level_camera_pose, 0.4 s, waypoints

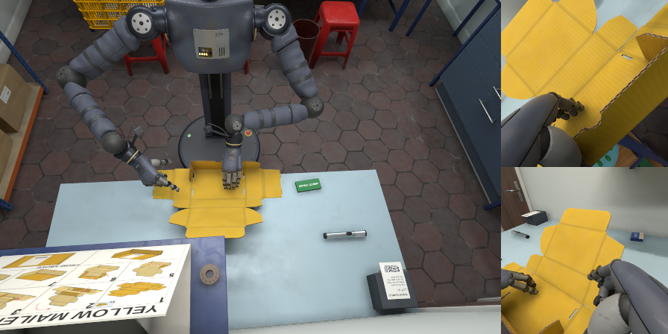R -223 957 447, 66 73 19, 35 -7 -93, 72, tips 15 -12 123, 15 106 124, 6 44 74, -10 40 66, -21 39 60. L -23 1058 508, 5 100 -6, 13 6 99, 96, tips 14 17 120, 21 -106 124, 4 -106 125, -13 -107 122, -28 -104 102. Base. Camera 1071, 5 89 46, 100 -6 0
R444739362566573519535493407072t500500500i500500500m500500500r500500500l500500500 L494765377505600494513506599096t500500500i500500500m500500500r500500500l500500500 B500500500

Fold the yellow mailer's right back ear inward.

R432744357559566546555508417072i501500500r500500501 L495768378505600499513500599093m501514503
